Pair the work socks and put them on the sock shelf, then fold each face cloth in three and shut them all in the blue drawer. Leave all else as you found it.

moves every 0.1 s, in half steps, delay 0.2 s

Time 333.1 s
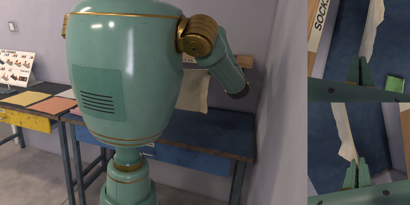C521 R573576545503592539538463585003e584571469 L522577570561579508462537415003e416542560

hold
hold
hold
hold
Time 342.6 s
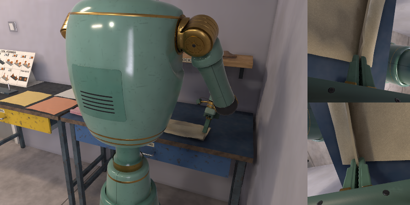C521 R568647516473593475540534585003e571584460 L517648542526585453460466415003e441568545

hold
hold
hold
hold
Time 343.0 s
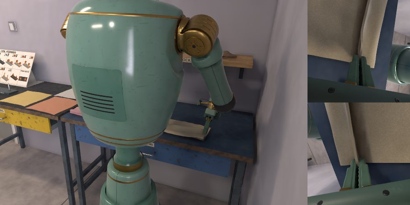C521 R568649517472592472538538584003e570583464 L517650543523584451460462417003e446569543

R502498502500502500525 L500498500500500500525
R502496502 L500498500
R502496502 L502498502
R503496505 L503496505
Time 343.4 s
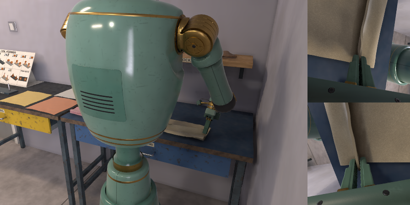C521 R569649517472592472539538584024e570583464 L517650543523584451460462416017e445569543

R505490511 L505492509504500501500
R508484515501500496500 L508486515508502503500
R509482520503500494500 L509482520507502505500
R509482522503500496500 L509482520505502505500
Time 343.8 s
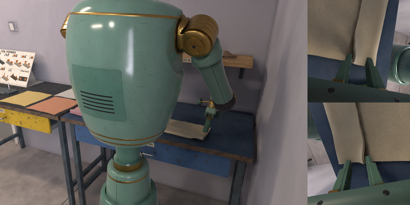C521 R569648519472592472539538584028e571582465 L518649544523584452460463416028e446568543

R509482520503498496500 L509484520508504503500
R509484520505498495519 L509484520509504505520
R508490525511500492500 L513490520517504507500
R510496528518500488500 L517496525527504508500
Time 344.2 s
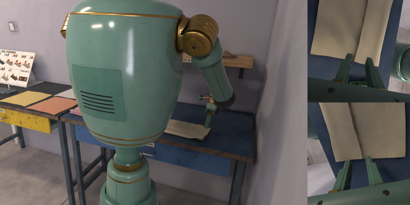C521 R572644523475593473540535585028e571580468 L520645549519588456460466415028e450565545

R510498530520498487500 L519498525531504509500e523476505
R508498531522500487500 L521498525531502509500
R508498529522500487500 L520498527531504509500
R508498527520500487500 L519496525529504508500
